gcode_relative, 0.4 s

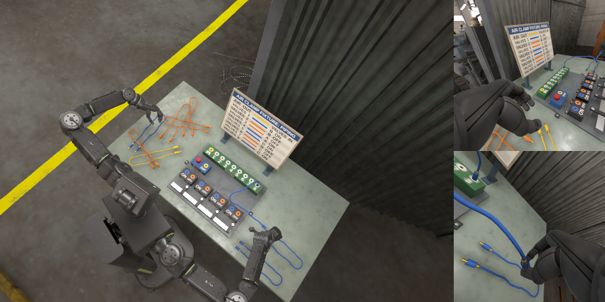R 517 -404 160, -1 -17 -99, 100 2 -1, 3, tips 10 27 104, 14 48 105, 5 37 53, -8 34 48, -18 35 43. L 372 421 283, -15 -55 -82, -97 26 0, 24, tips 13 -21 104, 18 -58 105, 3 -58 105, -10 -58 102, -23 -60 92. Base. Camera 85 -353 1652, 32 28 -90, 79 -61 10

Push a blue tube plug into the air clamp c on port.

T1 G91 G1 X-9.5 Y43.4 Z86.6 A20.2 B1.3 C0.6 S0.0
T1 M100 (ring) 0.1 1.3 -1.2
T2 G91 G1 X0.0 Y0.0 Z0.0 A0.0 B0.0 C0.0 S24.2
